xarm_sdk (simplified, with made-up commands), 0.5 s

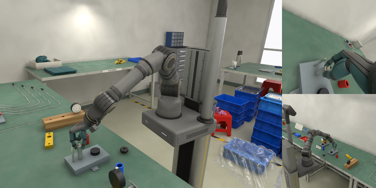R 583 91 884, 0 0 -100, 70 -71 0, 5, tips 9 26 105, 17 50 106, 5 38 58. Base. Camera 744 762 1324, -52 -79 -32, -84 54 3
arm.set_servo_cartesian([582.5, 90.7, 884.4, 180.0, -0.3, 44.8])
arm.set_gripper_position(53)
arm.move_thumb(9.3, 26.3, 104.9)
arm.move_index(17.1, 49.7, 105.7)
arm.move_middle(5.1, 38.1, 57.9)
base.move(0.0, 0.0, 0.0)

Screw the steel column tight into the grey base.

arm.set_servo_cartesian([582.4, 91.3, 884.2, 180.0, -0.3, 44.8])
arm.set_gripper_position(125)
arm.move_thumb(15.0, 22.0, 105.0)
arm.move_index(12.3, 55.9, 105.6)
arm.move_middle(5.1, 38.0, 57.0)
base.move(-0.1, 0.0, 0.0)
